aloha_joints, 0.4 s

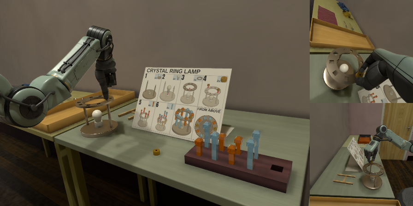R joints -21 39 82 22 -91 -32, 681 336 171, 0 0 -100, 50 87 0, 9, tips 20 37 148, 21 75 149, 9 54 76, -13 52 67. Torso joints 630. Base. Camera 297 -530 397, 56 77 -29, 79 -61 -9
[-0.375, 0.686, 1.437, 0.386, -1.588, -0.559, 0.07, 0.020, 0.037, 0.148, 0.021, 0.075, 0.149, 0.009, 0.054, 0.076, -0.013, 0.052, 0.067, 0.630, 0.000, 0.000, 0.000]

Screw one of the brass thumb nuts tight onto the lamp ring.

[-0.376, 0.676, 1.427, 0.385, -1.570, -0.567, 0.00, 0.021, 0.046, 0.146, 0.023, 0.065, 0.147, 0.009, 0.053, 0.077, -0.013, 0.051, 0.068, 0.630, 0.000, 0.000, 0.000]
